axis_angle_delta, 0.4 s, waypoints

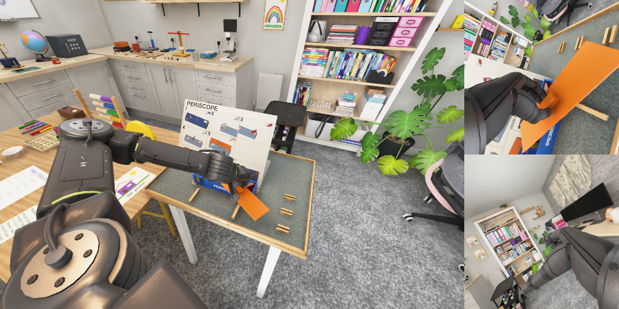R 432 -371 366, 62 77 -15, 77 -56 31, 81, tips 13 -10 103, 18 89 104, 3 90 105, -11 90 102, -24 88 86. L 452 305 112, 7 27 -96, -97 23 0, 14, tips 12 -24 104, 20 -51 105, 5 -51 105, -9 -36 47, -18 -35 42. Base. Head 40 39. Camera 118 55 597, 60 49 -63, 64 -77 0

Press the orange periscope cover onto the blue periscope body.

right position: 0.0 0.0 0.0; rotation: 0.94 0.34 -0.08 0.1
left position: 2.8 8.3 -0.8; rotation: 0.02 0.01 1.00 26.1; gripper: 0.0; thumb: 0.1 -1.1 -0.3; index: -0.1 0.5 -0.1; middle: 0.0 0.5 -0.2; ring: 0.0 0.0 0.0; little: 0.0 0.0 0.0
head: -0.1 0.0
